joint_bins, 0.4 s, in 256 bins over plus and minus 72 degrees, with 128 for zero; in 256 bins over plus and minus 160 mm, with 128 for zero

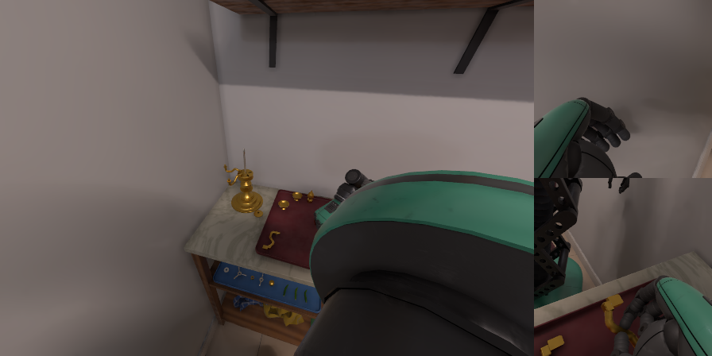R joints -43 44 48 100 96 -98 -82, 178 -480 89, -19 9 -98, 43 90 0, 0, tips 18 36 106, 19 54 108, 6 45 62, -10 42 56, -22 42 51. L joints -41 12 0 132 3 -55 6, 268 230 -13, -3 4 -100, -100 5 3, 39, tips 15 -20 124, 21 -74 125, 4 -74 126, -12 -75 122, -28 -76 109. Torso joints 376. Base. Head -46 34. Camera 71 -64 602, 57 -59 -57, -72 -70 1

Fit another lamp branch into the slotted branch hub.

134 133 123 122 132 128 138 0 128 128 128 128 128 128 128 128 128 128 128 128 128 128 128 128 128 128 128 128 128 128 103 128 128 128 128 128 128 128 128 128 128 128 128 128 128 128 128 128 128 128 128 128
